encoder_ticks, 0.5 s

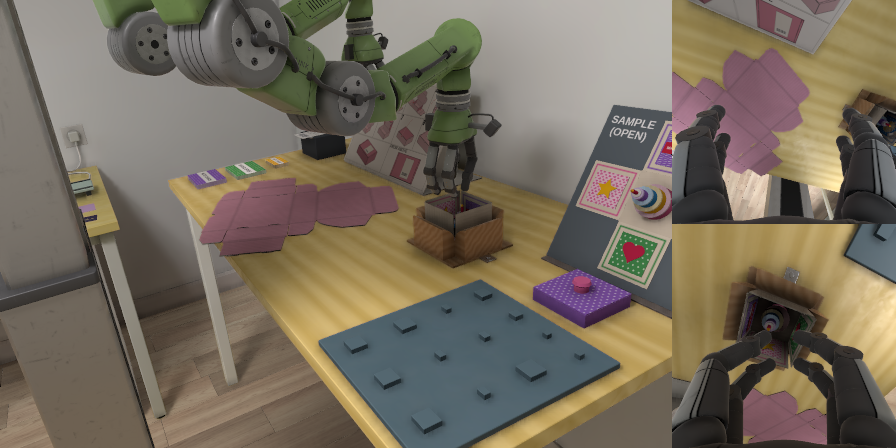R joints -17 19 27 55 138 127 -49, 564 -37 128, -2 4 -100, -93 -36 0, 23, tips 19 -21 147, 18 18 147, -18 19 147, -18 -18 147. L joints 9 9 67 35 125 142 -136, 575 272 249, 0 0 -100, 31 -95 0, 126, tips 18 74 147, 18 -74 147, -18 -74 147, -18 74 147. Torso joints 819. Base. Camera -49 -779 476, 40 83 -39, 87 -48 -10
1853,2267,2353,2678,3615,3490,1495,23,19,-21,147,18,18,147,-18,19,147,-18,-18,147,2145,2149,2805,2442,3467,3659,503,126,18,74,147,18,-74,147,-18,-74,147,-18,74,147,819,0,0,2048

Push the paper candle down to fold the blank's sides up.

1856,2298,2373,2578,3635,3457,997,10,19,-18,146,18,18,146,-18,18,146,-18,-18,146,2145,2149,2806,2442,3467,3660,503,126,18,74,147,18,-74,147,-18,-74,147,-18,74,147,819,0,0,2048
